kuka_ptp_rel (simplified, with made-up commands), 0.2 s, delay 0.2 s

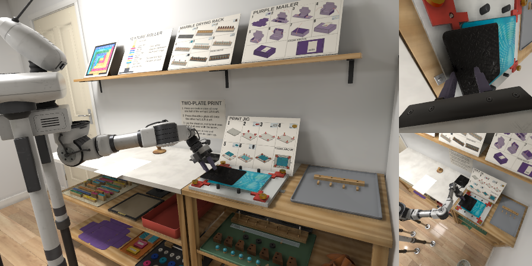R joints 33 98 -104 95 66 -95 33, 829 10 846, 30 -50 -81, 41 -70 58, 40. Torso joints 592. Base. Camera 294 -1058 1326, 40 89 -23, 90 -43 -7

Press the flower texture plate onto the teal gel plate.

PTP_REL {A1 1.03, A2 -0.31, A3 2.66, A4 -0.56, A5 3.09, A6 0.28, A7 -2.11}
GRIP(56.9)
